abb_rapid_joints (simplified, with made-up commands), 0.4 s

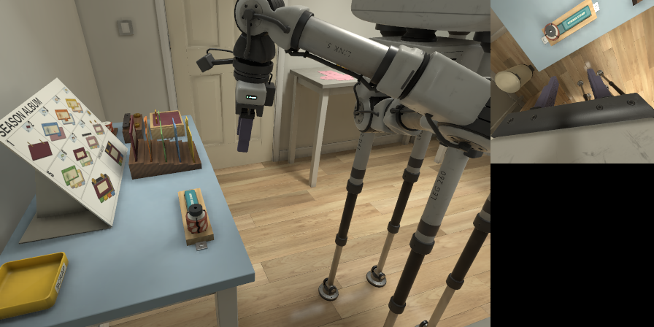R joints -75 106 63 110 63 99 -28, 649 86 224, 10 -12 -99, -28 -96 9, 56. Torso joints 541. Base. Camera 804 584 460, -27 -83 -49, -95 31 -1
MoveAbsJ [-74.8,106.2,62.9,110.2,63.3,99.4,-27.7], v10, fine, tool0;
g_MoveTo 55.8;
Set_torso [541.2];
Set_base [0.0,0.0,0.0];

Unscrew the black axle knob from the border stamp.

MoveAbsJ [-62.4,104.4,73.8,96.8,72.8,100.5,-8.5], v300, fine, tool0;
